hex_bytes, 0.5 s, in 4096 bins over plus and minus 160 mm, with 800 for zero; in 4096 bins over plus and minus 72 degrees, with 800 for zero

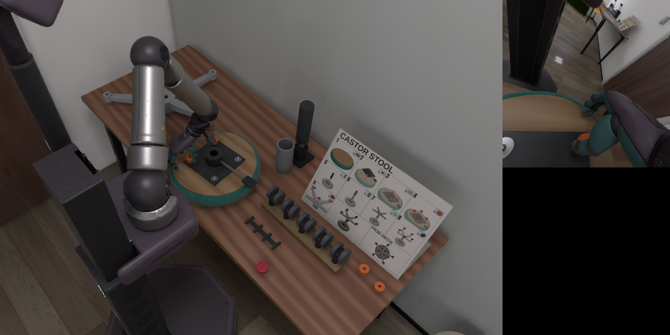R -236 1216 1020, 1 100 0, -92 1 -40, 54, tips 15 7 125, 24 76 125, 6 76 125, -10 41 66, -22 39 60. Base. Camera 1307, 1 77 64, 100 -1 0

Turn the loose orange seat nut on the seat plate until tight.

64C7C97EC80080080096D8088567F38008008008008008008008008008008008007FC7FB801
